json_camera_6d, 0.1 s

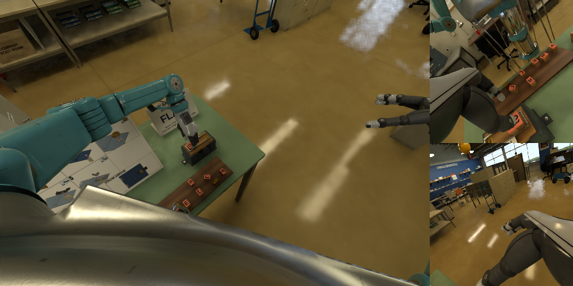R 410 -81 443, -67 -17 72, 64 -63 45, 96, tips 15 -12 123, 21 106 124, 4 106 125. L -101 -3 694, -4 58 82, -65 -64 42, 21, tips 15 -22 124, 15 -73 126, 6 -43 73. Base. Head 16 57. Camera 727, 0 -54 -84
{"right": {"position": [0.410, -0.081, 0.443], "rotation": [-0.377, -0.761, -0.528, 0.636, -0.627, 0.450], "gripper": 0.096, "thumb": [0.015, -0.012, 0.123], "index": [0.021, 0.106, 0.124], "middle": [0.004, 0.106, 0.125]}, "left": {"position": [-0.101, -0.003, 0.694], "rotation": [-0.762, 0.512, -0.396, -0.646, -0.638, 0.419], "gripper": 0.021, "thumb": [0.015, -0.022, 0.124], "index": [0.015, -0.073, 0.126], "middle": [0.006, -0.043, 0.073]}, "base": [0.000, 0.000, 0.000], "head": [0.274, 1.001]}

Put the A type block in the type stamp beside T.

{"right": {"position": [0.410, -0.081, 0.443], "rotation": [-0.377, -0.761, -0.528, 0.636, -0.627, 0.449], "gripper": 0.096, "thumb": [0.015, -0.012, 0.123], "index": [0.021, 0.106, 0.124], "middle": [0.004, 0.106, 0.125]}, "left": {"position": [-0.114, 0.028, 0.660], "rotation": [-0.763, 0.430, -0.482, -0.633, -0.644, 0.428], "gripper": 0.021, "thumb": [0.015, -0.022, 0.124], "index": [0.015, -0.072, 0.126], "middle": [0.006, -0.044, 0.073]}, "base": [0.000, 0.000, 0.000], "head": [0.275, 0.999]}
